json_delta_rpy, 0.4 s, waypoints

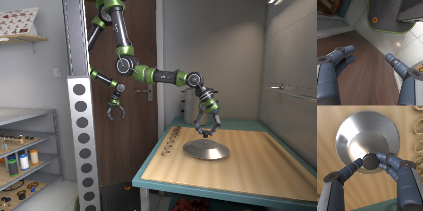R 421 -518 903, -5 5 -100, -66 75 7, 27, tips 0 -22 145, 12 21 146, -12 23 147. L 107 219 831, 15 0 -99, -99 0 -15, 64, tips 0 41 145, 12 -40 146, -12 -40 146. Base. Camera -36 -1168 1163, 33 93 -18, 94 -34 -1

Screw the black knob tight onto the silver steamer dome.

{"right": {"position": {"x": 0.6, "y": -0.4, "z": -14.2}, "grip": 0.10, "thumb": {"thumb_x": 0.0, "thumb_y": 20.9, "thumb_z": -8.0}, "index": {"index_x": 0.0, "index_y": -15.7, "index_z": -5.8}, "middle": {"middle_x": 0.0, "middle_y": -17.8, "middle_z": -6.0}}, "left": {"position": {"x": -0.1, "y": 0.1, "z": 0.0}, "rotation": {"roll": -0.1, "pitch": 0.1, "yaw": 0.0}, "grip": 0.51, "thumb": {"thumb_x": 0.0, "thumb_y": 0.2, "thumb_z": 0.0}, "index": {"index_x": 0.0, "index_y": -0.2, "index_z": -0.1}, "middle": {"middle_x": 0.0, "middle_y": -0.1, "middle_z": -0.1}}}
